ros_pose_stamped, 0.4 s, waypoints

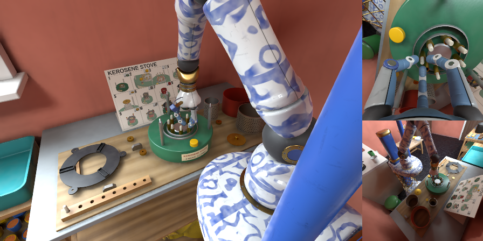R 436 35 912, 0 0 -100, 100 -5 0, 19, tips 0 -18 146, 15 8 147, -15 9 146. Base. Camera -107 336 1366, 73 -36 -58, -46 -89 -3
pose: {position: {x: 0.4363, y: 0.0349, z: 0.9117}, orientation: {x: 0.725, y: 0.689, z: -0.001, w: 0.001}}
gripper: {position: 0.0194}
thumb: {thumb_x: 0.0000, thumb_y: -0.0179, thumb_z: 0.1462}
index: {index_x: 0.0153, index_y: 0.0084, index_z: 0.1465}
middle: {middle_x: -0.0154, middle_y: 0.0090, middle_z: 0.1464}
base: {forward: 0.0000, left: 0.0000, turn_left: 0.000}

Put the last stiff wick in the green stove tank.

pose: {position: {x: 0.4331, y: 0.0478, z: 0.9807}, orientation: {x: 0.703, y: 0.711, z: 0.000, w: 0.001}}
gripper: {position: 0.0203}
thumb: {thumb_x: 0.0000, thumb_y: -0.0181, thumb_z: 0.1462}
index: {index_x: 0.0154, index_y: 0.0085, index_z: 0.1465}
middle: {middle_x: -0.0156, middle_y: 0.0093, middle_z: 0.1464}
base: {forward: 0.0000, left: 0.0001, turn_left: 0.000}
